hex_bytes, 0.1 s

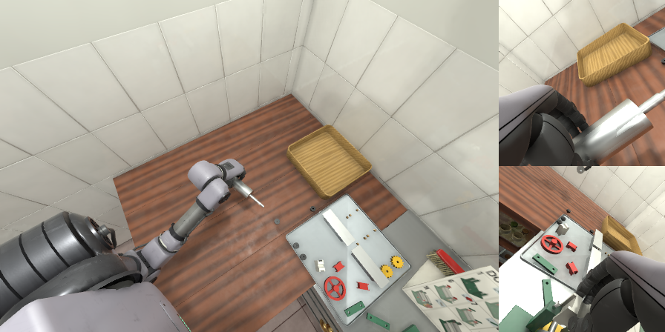R 555 784 -251, 0 100 2, -43 -2 90, 18, tips 15 31 124, 22 63 125, 5 63 125, -13 76 122, -34 77 109. L -54 722 302, 0 100 0, -68 0 -73, 37, tips 15 -16 124, 22 -68 126, 5 -67 126, -12 -43 55, -28 -40 51. Base. Head 43 63. Camera 939, 0 89 45, 100 0 0

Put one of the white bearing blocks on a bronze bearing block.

7F8802899800800800F84800800800800800800800800800800800800800800800800800800800800800C5F800800800800800800800800800800800800800800800800800800800800
